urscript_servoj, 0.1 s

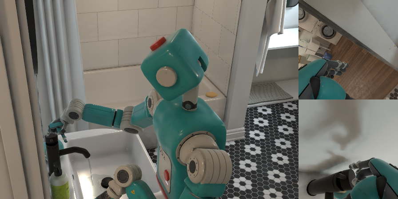R joints 10 42 18 78 24 -63 19, 330 -441 326, 4 -3 -100, 78 -62 5, 47, tips 10 -8 81, 10 69 82, 4 29 49, -6 27 44, -14 26 39. L joints 16 7 -59 120 -15 -103 55, 254 -26 328, 0 0 -100, -100 0 0, 63, tips 10 8 81, 14 -69 82, 3 -70 83, -8 -70 80, -19 -69 68. Torso joints 615. Camera 392 751 1178, -29 -81 -51, -95 31 3
servoj([0.1681, 0.7394, 0.3179, 1.3694, 0.4246, -1.1077, 0.3271]) # right
rq_move(67) # right
set_thumb([0.010, -0.008, 0.081]) # right
set_index([0.010, 0.069, 0.082]) # right
set_middle([0.004, 0.029, 0.049]) # right
set_ring([-0.006, 0.027, 0.044]) # right
set_little([-0.014, 0.026, 0.039]) # right
servoj([0.2875, 0.1233, -1.0337, 2.0973, -0.2628, -1.7911, 0.9593]) # left
rq_move(0) # left
set_thumb([0.010, 0.008, 0.081]) # left
set_index([0.014, -0.069, 0.082]) # left
set_middle([0.003, -0.070, 0.083]) # left
set_ring([-0.008, -0.070, 0.080]) # left
set_little([-0.019, -0.069, 0.068]) # left
set_torso([0.615])

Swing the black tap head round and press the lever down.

servoj([0.2181, 0.7021, 0.2742, 1.2533, 0.3765, -1.0118, 0.3307]) # right
rq_move(66) # right
set_ring([-0.007, 0.027, 0.044]) # right
set_little([-0.014, 0.025, 0.039]) # right
servoj([0.2865, 0.1230, -1.0354, 2.0982, -0.2645, -1.7921, 0.9600]) # left
